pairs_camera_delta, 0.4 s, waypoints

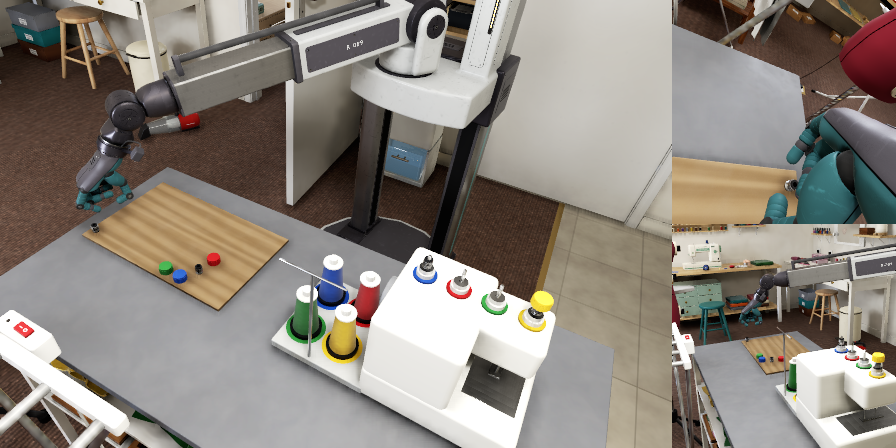R -506 -37 1058, 6 71 70, -85 40 -33, 16, tips 17 23 104, 17 72 106, 7 37 87, -8 31 78, -18 32 70. Base. Camera 798, 6 -76 -65

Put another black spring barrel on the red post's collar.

position x=-72 y=+24 z=+60 rotation rx=-0.1 ry=+2.3 rz=+2.9 grip=-1 thumb thumb_x=+0 thumb_y=+0 thumb_z=+1 middle middle_x=+0 middle_y=+0 middle_z=+0 ring ring_x=+0 ring_y=+0 ring_z=-1 little little_x=+0 little_y=+0 little_z=+0 | base forward=+0 left=+0 turn_left=+0.0
